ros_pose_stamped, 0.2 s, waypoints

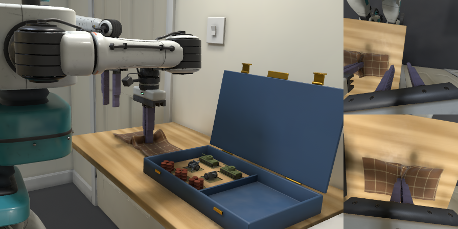R 418 76 19, 0 -1 -100, -7 100 -1, 3. L 361 270 107, -1 0 -100, -34 94 0, 44. Base. Camera -64 -913 364, 48 84 -23, 87 -49 3
right_pose: {position: {x: 0.4184, y: 0.0764, z: 0.0191}, orientation: {x: 0.037, y: -0.999, z: 0.003, w: 0.001}}
right_gripper: {position: 0.0033}
left_pose: {position: {x: 0.3610, y: 0.2696, z: 0.1067}, orientation: {x: 0.170, y: -0.985, z: 0.002, w: 0.003}}
left_gripper: {position: 0.0441}
base: {forward: 0.0000, left: 0.0000, turn_left: 0.000}

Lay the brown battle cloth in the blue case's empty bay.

right_pose: {position: {x: 0.4184, y: 0.0763, z: 0.0311}, orientation: {x: 0.037, y: -0.999, z: 0.002, w: 0.000}}
right_gripper: {position: 0.0040}
left_pose: {position: {x: 0.3609, y: 0.2694, z: 0.1071}, orientation: {x: 0.170, y: -0.985, z: 0.002, w: 0.003}}
base: {forward: 0.0000, left: -0.0001, turn_left: 0.000}
